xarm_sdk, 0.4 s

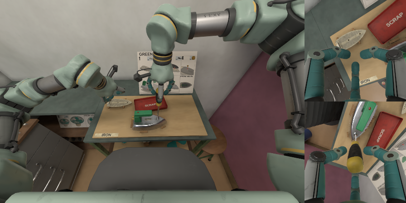R 421 -33 251, 0 0 -100, 100 -5 0, 42, tips 0 -29 147, 25 14 146, -25 14 146. L 492 196 191, 51 -2 -86, 1 -100 3, 23, tips 0 20 133, 17 -10 133, -17 -10 132. Base. Camera 105 1 558, 67 0 -75, 0 -100 0
right.set_servo_cartesian([421.3, -32.8, 251.3, -179.9, 0.3, 87.2])
right.set_gripper_position(249)
right.move_thumb(0.0, -29.2, 146.6)
right.move_index(24.9, 14.3, 146.1)
right.move_middle(-24.8, 14.2, 146.2)
left.set_servo_cartesian([491.9, 196.4, 190.8, 177.7, -30.9, 1.7])
left.set_gripper_position(140)
left.move_thumb(0.0, 19.7, 132.5)
left.move_index(17.1, -9.7, 132.8)
left.move_middle(-17.2, -9.5, 132.4)
base.move(0.0, 0.0, 0.0)

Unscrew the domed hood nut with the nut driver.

right.set_servo_cartesian([422.2, -32.7, 251.3, -180.3, 0.1, 31.2])
right.set_gripper_position(250)
right.move_thumb(0.0, -28.7, 146.7)
right.move_index(25.9, 14.9, 146.0)
right.move_middle(-25.4, 14.9, 147.0)
left.set_servo_cartesian([491.9, 196.6, 190.8, 177.8, -30.9, 1.7])
left.set_gripper_position(142)
left.move_thumb(0.0, 19.5, 132.7)
left.move_index(16.9, -9.7, 132.7)
left.move_middle(-17.4, -9.7, 132.2)
base.move(0.1, -0.2, 0.0)
